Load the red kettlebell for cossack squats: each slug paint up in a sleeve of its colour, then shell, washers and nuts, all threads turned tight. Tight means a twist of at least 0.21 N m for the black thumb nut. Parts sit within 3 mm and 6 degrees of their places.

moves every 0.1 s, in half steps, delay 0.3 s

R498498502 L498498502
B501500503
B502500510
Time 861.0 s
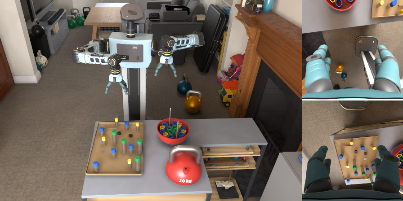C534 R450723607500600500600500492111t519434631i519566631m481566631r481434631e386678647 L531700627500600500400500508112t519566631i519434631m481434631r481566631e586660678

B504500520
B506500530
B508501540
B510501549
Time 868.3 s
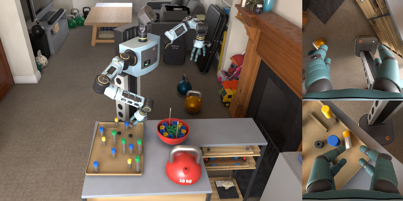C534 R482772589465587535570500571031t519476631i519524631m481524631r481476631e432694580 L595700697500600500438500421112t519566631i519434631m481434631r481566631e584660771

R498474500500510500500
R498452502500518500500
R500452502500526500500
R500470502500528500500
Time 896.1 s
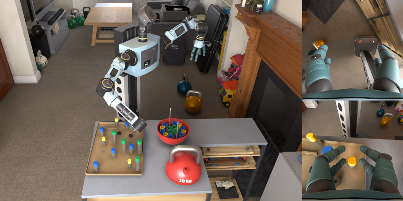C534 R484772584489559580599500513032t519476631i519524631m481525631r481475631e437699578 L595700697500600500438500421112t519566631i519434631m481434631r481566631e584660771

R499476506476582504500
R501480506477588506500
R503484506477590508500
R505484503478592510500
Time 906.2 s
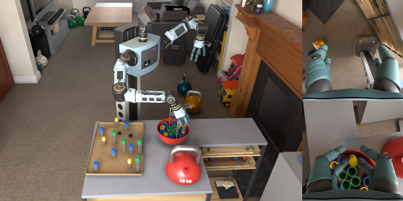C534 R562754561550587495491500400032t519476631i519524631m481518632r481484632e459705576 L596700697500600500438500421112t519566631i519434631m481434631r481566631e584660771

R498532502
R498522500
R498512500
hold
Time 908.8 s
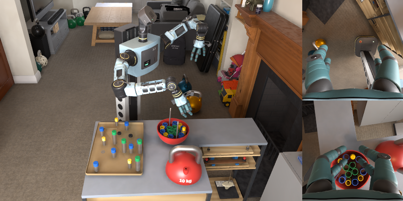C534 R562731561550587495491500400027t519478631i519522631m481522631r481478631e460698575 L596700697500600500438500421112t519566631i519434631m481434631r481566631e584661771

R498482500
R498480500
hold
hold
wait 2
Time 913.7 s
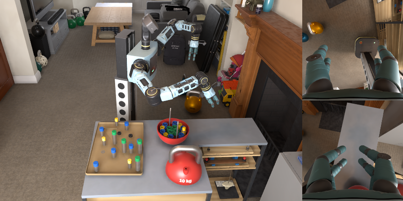C534 R607731591548587514526501404030t519477631i519523631m481523632r481477631e509707568 L592713729500600500469500405112t519566631i519434631m481434631r481566631e556673795

R356506472500436500500
R354508473500434500500
R354510473500434502500
R354508473500434502500
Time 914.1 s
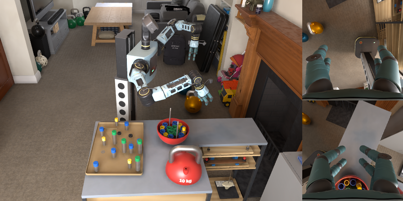C534 R589727587543586526553500415031t519476631i519524631m481524632r481476631e491705563 L592713729500600500469500405112t519566631i519434631m481434631r481566631e556673795

R356508470500434502500
R357508466500434502500
R358510460500434502500
R361510455500432502500
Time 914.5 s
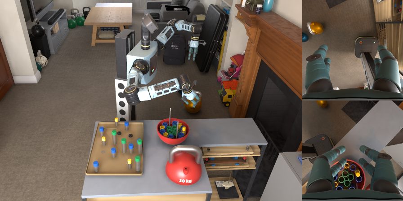C534 R569728584533586538576499435031t519476631i519524631m481524632r481476631e477701563 L592713729500600500469500405112t519566631i519434631m481434631r481566631e556673795

R364510447500432502500e445478519
R368510440500430502500e455482519
R373510431500432502500e468486514
R376510424500430502500e478490510
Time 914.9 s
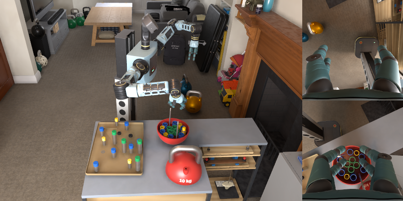C534 R546730578518587547594499466031t519476631i519524631m481524632r481476631e462694566 L592713729500600500469500405112t519566631i519434631m481434631r481566631e556673795

R380510417498432502500
R385510410498432502500
R392510405498432502500e504478501
R397510397499432504500e513460502
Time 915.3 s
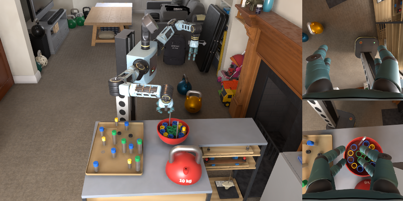C534 R523731566497587550600499508031t519476631i519524631m481524632r481476631e454691569 L592713729500600500469500405112t519566631i519434631m481434631r481566631e556673795

R402508392499434504500e524448499
R408508389498434502500e528454499
R411508387498434502500e533468494
R413508384498434500500e535474493
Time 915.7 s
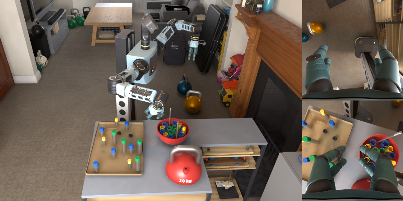C534 R508733552482587546592499539031t519476631i519524631m481524632r481476631e454688570 L592713729500600500469500405112t519566631i519434631m481434631r481566631e556673795

R415508384498436502500e538476495
R414508382496436503500e542474494
R414510382496436503500e546478493
R417514386496436501500e539496489
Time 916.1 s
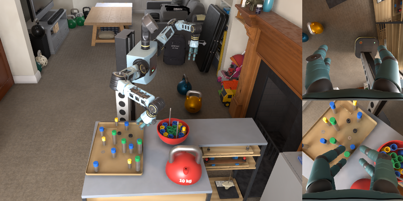C534 R492735531465587536570498571031t519476631i519524631m481524632r481476631e461682569 L592713729500600500469500405112t519566631i519434631m481434631r481566631e556673795

R428532398496442501500e528516488
R442554417496454501500
R461570446496468503500
R478572470
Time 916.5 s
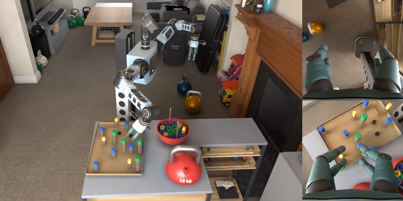C534 R478737513456587522542498591031t519476631i519524631m481524632r481476631e467681567 L592713729500600500469500405112t519566631i519434631m481434631r481566631e556673795

R490554488
hold
hold
hold
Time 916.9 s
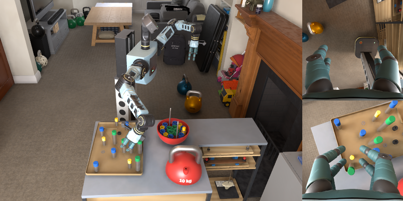C534 R472747504452587514526499596031t519476631i519524631m481524632r481476631e468687565 L592713729500600500469500405112t519566631i519434631m481434631r481566631e556673795

hold
hold
hold
hold
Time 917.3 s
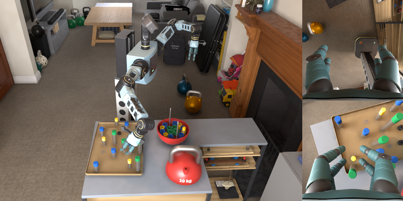C534 R472750503451586513526500597031t519476631i519524631m481524632r481476631e468688565 L592713729500600500469500405112t519566631i519434631m481434631r481566631e556673795

R501498504
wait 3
R499520504
R501542504
R501566506
R501578506
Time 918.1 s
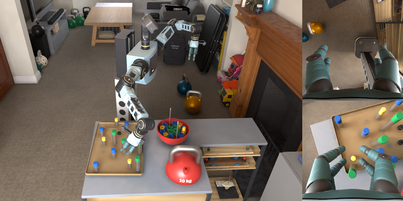C534 R472750503451586513526500597031t519476631i519524631m481524632r481476631e468688565 L592713729500600500469500405112t519566631i519434631m481434631r481566631e556673795

R501582506
R501580506
R501568506
R501554504
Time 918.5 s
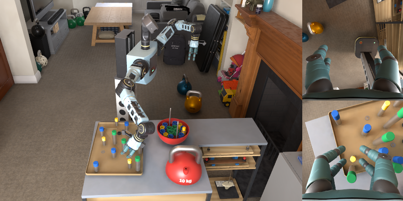C534 R473758504451586513526500597031t519476631i519524631m481524632r481476631e468693564 L592713729500600500469500405112t519566631i519434631m481434631r481566631e556673795

R500532502
R500516502
hold
hold
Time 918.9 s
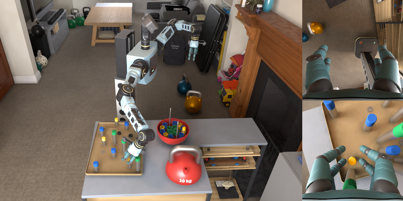C534 R473771504451586513526500597031t519476631i519524631m481524632r481476631e468704564 L592713729500600500469500405112t519566631i519434631m481434631r481566631e556673795

hold
Rm500493500r500508500
Rm500491500
hold
Rr500505500
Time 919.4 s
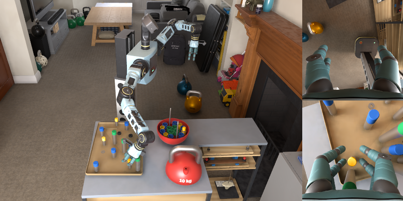C534 R473773504451586513526500597031t519476631i519524631m481524632r481476631e468705564 L592713729500600500469500405112t519566631i519434631m481434631r481566631e556673795

Rm500496499r500506500
Rm500495498r500509499
Rm500493497r500510499
Rm500491496r500511497
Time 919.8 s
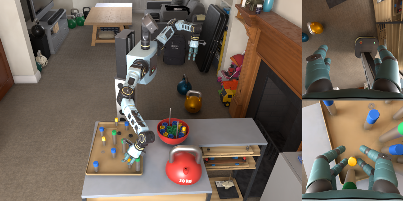C534 R473773504451586513526500597031t519476631i519524631m481517632r481482631e468705564 L592713729500600500469500405112t519566631i519434631m481434631r481566631e556673795

Rm500488496r500511496
Rm500486495r500509496
hold
hold
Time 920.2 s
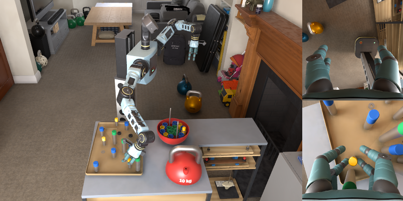C534 R473773504451586513526500597031t519476631i519524631m481518632r481485632e468705564 L592713729500600500469500405112t519566631i519434631m481434631r481566631e556673795

R498474502
R498448502
R498422502
R499408504
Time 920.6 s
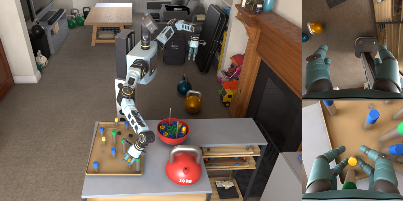C534 R473773504451586513526500597031t519476631i519524631m481517631r481484632e468704564 L592713729500600500469500405112t519566631i519434631m481434631r481566631e556673795

R501402506500502498500
R503400507500504498500
R511398516502512500500e504442511
R524398530502522500500
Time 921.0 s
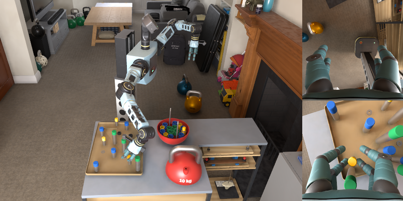C534 R473763504451586512525500597031t519476631i519524631m481516631r481483632e468695564 L592713729500600500469500405112t519566631i519434631m481434631r481566631e556673795

R546408550500540500500
R566422571500554500500e512458508
R584446588500570500500e516460509
R594464598502578500500e520456510
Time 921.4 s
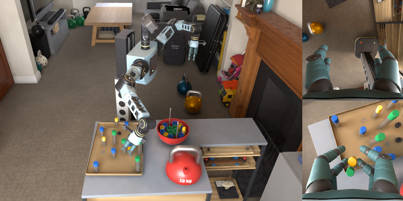C534 R476746507453587516532500595031t519476631i519524631m481516631r481483632e469683566 L592713729500600500469500405112t519566631i519434631m481434631r481566631e556673795

R601478605502584500500e512462512
R606484606502586500500e502468512
R606486606502588498500e492474512
R606486606502588498500e480480512
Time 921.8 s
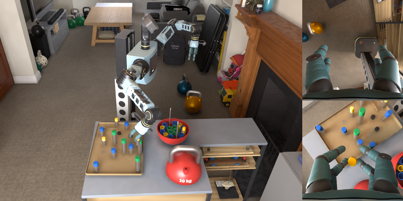C534 R487738518460587529560501580031t519476631i519524631m481516631r481483632e471677567 L592713729500600500469500405112t519566631i519434631m481434631r481566631e556673795

R608486606504588497500
R610486605504588497500
R609486603504588497500
R609486603502588498500e460492516
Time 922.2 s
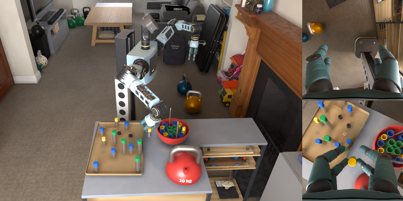C534 R507735537480587545592501539031t519476631i519524631m481516631r481483632e469671570 L592713729500600500469500405112t519566631i519434631m481434631r481566631e556673795

R609486603502590498500e453508511
R611486603502590498500e452518507
R613486603502590498500e460518506
R613484603502590498500e474508505
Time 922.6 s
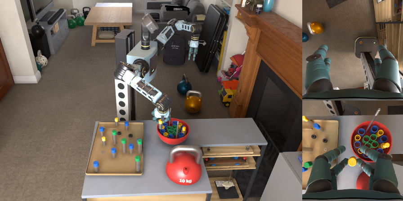C534 R525734553503587549600501493031t519476631i519524631m481516631r481483632e463669573 L592713729500600500469500405112t519566631i519434631m481434631r481566631e556673795

R615482602501590496500e492486510
R610486597501588496500e511464516
R586504579501570496500
R558522556501548496500
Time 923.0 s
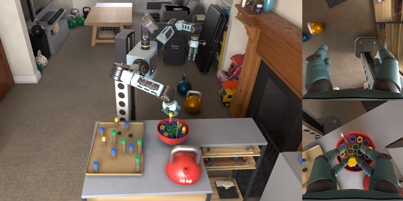C534 R543732568525587541585501447031t519476631i519524631m481516631r481483632e459670574 L592713729500600500469500405112t519566631i519434631m481434631r481566631e556673795

R530526531501526496500
R513520514
R505510505
R500504502
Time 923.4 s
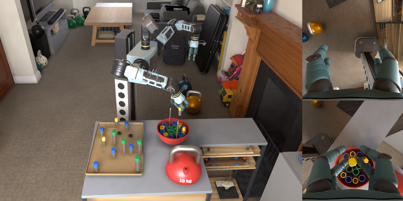C534 R557733580539587529560500420031t519476631i519524631m481516631r481483632e462665576 L592713730500600500469500405112t519566631i519434631m481434631r481566631e556673795

hold
R498500502
hold
hold
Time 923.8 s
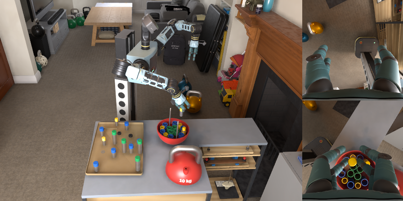C534 R558736581541587528557500418031t519476631i519524631m481516631r481483632e463665575 L592713729500600500469500405112t519566631i519434631m481434631r481566631e556673795

hold
R498514500
R498530498
R498548498
R498556498
R496560501
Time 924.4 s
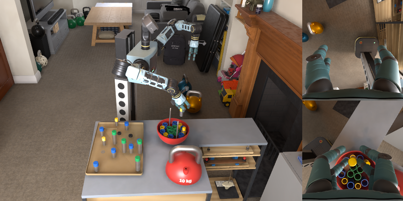C534 R558737581541587528557500418031t519476631i519524631m481516631r481483632e463666575 L592713729500600500469500405112t519566631i519434631m481434631r481566631e556673795

R496554501
R496540503e515508491
R498524502
R498512502
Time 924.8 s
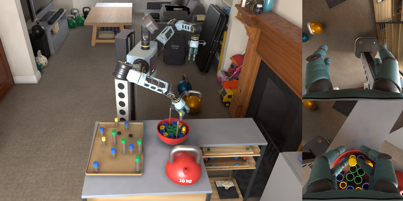C534 R558745581541587528557500418031t519476631i519524631m481516631r481483632e465668573 L592713729500600500469500405112t519566631i519434631m481434631r481566631e556673795

R498504500
hold
hold
hold
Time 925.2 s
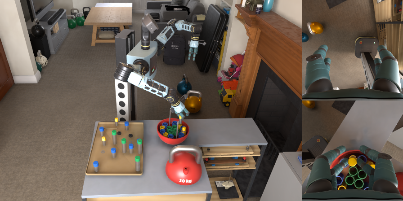C534 R558750581541587528557500418031t519476631i519524631m481516631r481483632e466669572 L592713729500600500469500405112t519566631i519434631m481434631r481566631e556673795

R494500501
R492504501
hold
R496504501
hold
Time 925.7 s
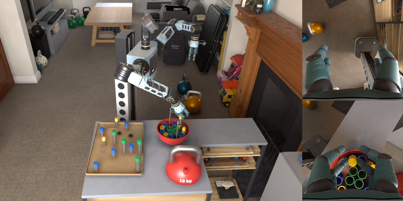C534 R558751581541587528557500418031t519476631i519524631m481516631r481483632e466670572 L592713729500600500469500405112t519566631i519434631m481434631r481566631e556673795

hold
R498500500
hold
hold
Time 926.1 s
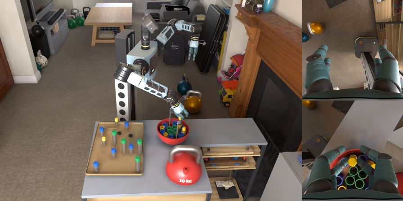C534 R557752581541587528557500418031t519476631i519524631m481516631r481483632e466670571 L592713729500600500469500405112t519566631i519434631m481434631r481566631e556673795

hold
R498502502
R498508502
R496516503
R496522501
R498526500
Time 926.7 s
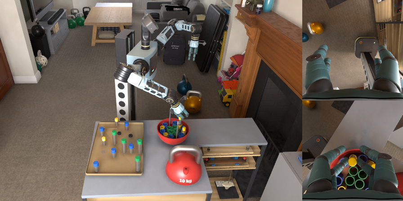C534 R557753581541587528557500418031t519476631i519524631m481516631r481483632e466670571 L592713729500600500469500405112t519566631i519434631m481434631r481566631e556673795

R498528500
R498532500
R498530500
R498522502
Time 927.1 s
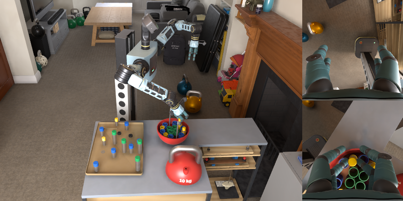C534 R557756581541587528557500418031t519476631i519524631m481516631r481483632e467671570 L592713729500600500469500405112t519566631i519434631m481434631r481566631e556673795

hold
hold
hold
Rm500499500r500501499
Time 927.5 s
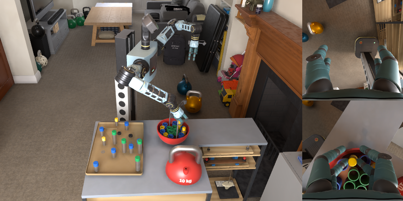C534 R557761581541587528557500418031t519476631i519524631m481516631r481483632e468674569 L592713729500600500469500405112t519566631i519434631m481434631r481566631e556673795

Rr500501500
Rt500499500i500501500m500501500r500499500
R498496500t500498500i500502500m500501500r500498500
R498472500t500501500i500501500
R498444500t500501500r500498500
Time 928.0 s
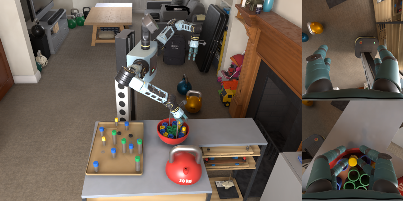C534 R557761581541587528557500418031t519476631i519524631m481518632r481483632e469674569 L592713729500600500469500405112t519566631i519434631m481434631r481566631e556673795

R498412500i500499500m500500499e480460524
R496394501e473456530
R491384496m500505499r500494499e468458533
R481382487m500505500r500495499e459466532
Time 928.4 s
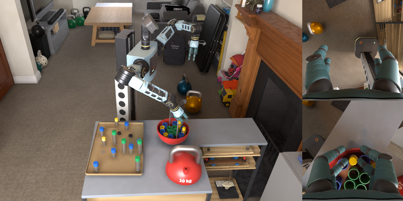C534 R557758580541587528557500418032t519476631i519525631m481519632r481481632e468673570 L592713729500600500469500405112t519566631i519434631m481434631r481566631e556673795

R457398467502496500500e447478532
R431422448502492500500
R407458428502490500500
R394488416500490500500e435524523
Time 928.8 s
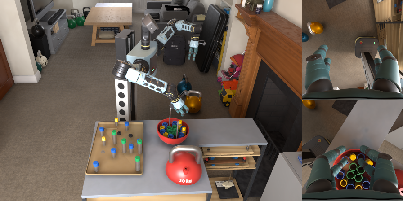C534 R556741580541587528557499418031t519476631i519524631m481522631r481477632e462666575 L592713730500600500469500405112t519566631i519434631m481434631r481566631e556673795

R387512412500490502500e442530517
R385524410500488502500e454526515
R384528412500488502500
R380530415498488502500
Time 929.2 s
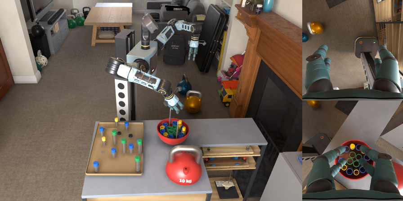C534 R544731570541586530560499420031t519476631i519524631m481523631r481475631e452665580 L592713730500600500469500405112t519566631i519434631m481434631r481566631e556673795

R375530420498488502500
R370530429498488502500
R366530440498488502500
R361530453498488502500
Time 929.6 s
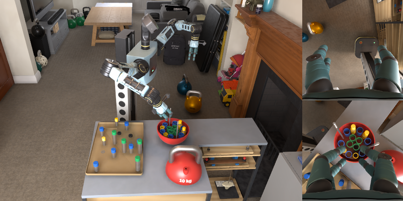C534 R523735554539586533565500424031t519476631i519524631m481523631r481475631e444670583 L592713729500600500469500405112t519566631i519434631m481434631r481566631e556673795

R358530468498488502500e463522521
R354532481498486502500
R353532496500486502500
R352530506500488502500
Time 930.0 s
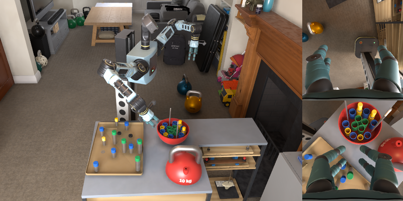C534 R502740544537586535570499429031t519476631i519524631m481523631r481475631e439672586 L592713729500600500469500405112t519566631i519434631m481434631r481566631e556673795

R353528518500488502500
R354528526498488502500
R353528532498488502500
R354528534499488504500
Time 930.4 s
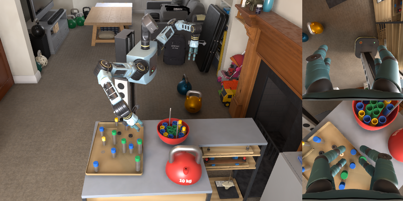C534 R479745543535586538575499433031t519476631i519524631m481524631r481475631e432675591 L592713729500600500469500405112t519566631i519434631m481434631r481566631e556673795

R356530534501488504500
R359534531501488504500e484508523
R379552527500490502500e491512508
R404568522500492502500e495520495
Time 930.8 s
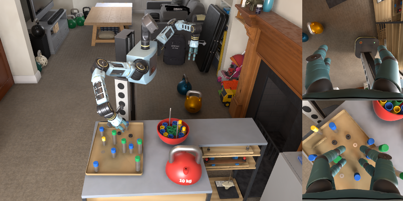C534 R456749548532586539578499438031t519476631i519524631m481524631r481475631e427676598 L592713729500600500469500405112t519566631i519434631m481434631r481566631e556673795

R438578516
R467576508
R485556505
hold
